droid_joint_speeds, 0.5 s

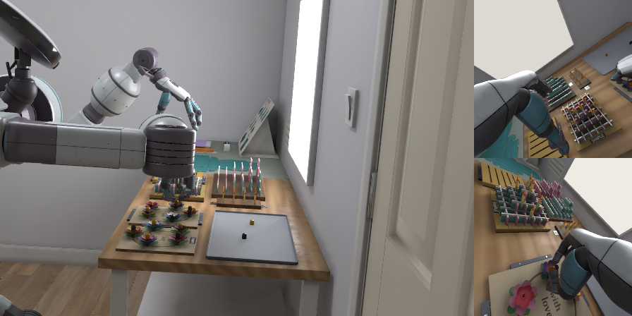R joints 126 2 -95 109 54 -70 69, 550 336 37, 0 0 -100, 70 71 0, 6, tips 24 40 134, 27 77 136, 9 54 92. L joints 23 67 58 117 79 -101 7, 501 623 242, 0 0 -100, -100 0 0, 119, tips 21 14 152, 30 -130 154, 6 -130 154. Torso joints 272. Camera 742 -1548 538, -1 98 -18, 100 2 7

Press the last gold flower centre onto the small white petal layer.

[0.02, 0.10, 0.02, -0.10, 0.07, 0.06, -0.12, 0.96, 0.000, 0.000, 0.000, 0.000, 0.000, 0.000, 0.000, 0.000, 0.000, -0.01, -0.01, -0.01, 0.00, -0.01, 0.01, 0.00, 0.00, 0.000, 0.000, 0.000, 0.000, 0.000, 0.000, 0.000, 0.000, 0.000, 0.005]
